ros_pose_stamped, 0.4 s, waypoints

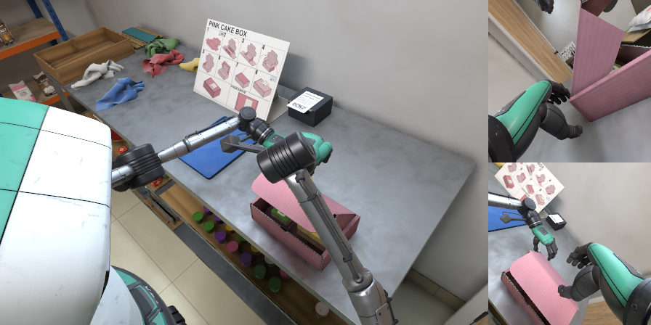R 490 0 1038, 16 7 -99, 92 35 17, 52, tips 15 14 124, 21 80 126, 4 80 125, -12 81 121, -28 83 109. L 615 105 841, 4 -46 -88, -9 88 -47, 62, tips 15 -8 125, 21 -85 125, 4 -86 125, -13 -86 122, -27 -88 110. Base. Camera 136 -258 1510, 45 55 -71, 70 -70 -10
right_pose: {position: {x: 0.4902, y: -0.0005, z: 1.0381}, orientation: {x: 0.565, y: 0.820, z: 0.073, w: 0.045}}
right_gripper: {position: 0.0516}
right_thumb: {thumb_x: 0.0151, thumb_y: 0.0136, thumb_z: 0.1244}
right_index: {index_x: 0.0209, index_y: 0.0798, index_z: 0.1257}
right_middle: {middle_x: 0.0040, middle_y: 0.0805, middle_z: 0.1252}
right_ring: {ring_x: -0.0124, ring_y: 0.0812, ring_z: 0.1214}
right_little: {little_x: -0.0279, little_y: 0.0828, little_z: 0.1088}
left_pose: {position: {x: 0.6153, y: 0.1049, z: 0.8413}, orientation: {x: -0.048, y: 0.970, z: -0.240, w: 0.011}}
left_gripper: {position: 0.0624}
left_thumb: {thumb_x: 0.0152, thumb_y: -0.0082, thumb_z: 0.1245}
left_index: {index_x: 0.0210, index_y: -0.0854, index_z: 0.1253}
left_middle: {middle_x: 0.0038, middle_y: -0.0857, middle_z: 0.1250}
left_ring: {ring_x: -0.0127, ring_y: -0.0865, ring_z: 0.1216}
left_little: {little_x: -0.0271, little_y: -0.0880, little_z: 0.1095}
base: {forward: 0.0000, left: 0.0000, turn_left: 0.000}

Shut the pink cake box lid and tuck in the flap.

right_pose: {position: {x: 0.4933, y: 0.0272, z: 1.0332}, orientation: {x: 0.657, y: 0.752, z: 0.041, w: 0.037}}
right_gripper: {position: 0.0521}
right_thumb: {thumb_x: 0.0151, thumb_y: 0.0128, thumb_z: 0.1248}
right_index: {index_x: 0.0209, index_y: 0.0800, index_z: 0.1257}
right_middle: {middle_x: 0.0040, middle_y: 0.0806, middle_z: 0.1252}
right_ring: {ring_x: -0.0125, ring_y: 0.0810, ring_z: 0.1214}
left_pose: {position: {x: 0.6150, y: 0.1058, z: 0.8408}, orientation: {x: -0.049, y: 0.970, z: -0.239, w: 0.011}}
left_gripper: {position: 0.0620}
left_thumb: {thumb_x: 0.0150, thumb_y: -0.0082, thumb_z: 0.1238}
left_index: {index_x: 0.0211, index_y: -0.0851, index_z: 0.1253}
left_middle: {middle_x: 0.0038, middle_y: -0.0859, middle_z: 0.1250}
left_ring: {ring_x: -0.0127, ring_y: -0.0872, ring_z: 0.1216}
left_little: {little_x: -0.0272, little_y: -0.0880, little_z: 0.1096}
base: {forward: 0.0000, left: -0.0001, turn_left: 0.000}
